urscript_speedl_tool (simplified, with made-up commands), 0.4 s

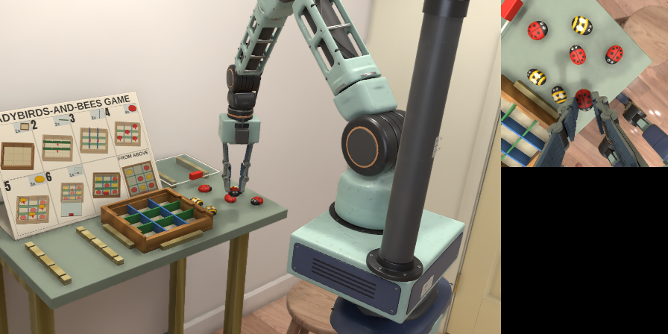R 9 642 1423, 0 100 0, 98 0 19, 25. Camera 731, 3 38 92, 100 -8 0

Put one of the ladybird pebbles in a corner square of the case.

speedl(in_tool([0.019, -0.111, -0.011, 0.00, 0.00, -1.33]), a=5)
rq_move(218)
